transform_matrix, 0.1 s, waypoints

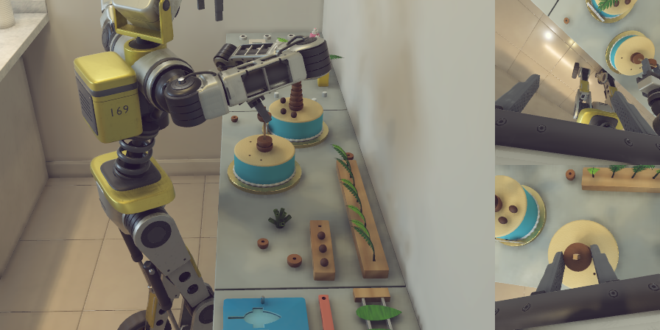R 360 -22 203, 47 -9 -88, -19 -98 0, 40. L 327 237 435, 0 0 -100, 0 -100 0, 110. Base. Camera -407 -1336 1001, 40 74 -54, 88 -48 -1
right matrix: 0.861 -0.186 0.474 0.360 -0.161 -0.982 -0.094 -0.022 0.483 0.004 -0.875 0.203; gripper: 0.040
left matrix: 1.000 0.002 0.001 0.327 0.002 -1.000 0.000 0.237 0.001 0.000 -1.000 0.435; gripper: 0.110
base: 0.000 0.000 0.000

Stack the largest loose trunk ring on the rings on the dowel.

right matrix: 0.860 -0.186 0.475 0.360 -0.161 -0.983 -0.093 -0.023 0.484 0.003 -0.875 0.176; gripper: 0.039
left matrix: 1.000 0.002 0.001 0.326 0.002 -1.000 0.000 0.237 0.001 0.000 -1.000 0.435
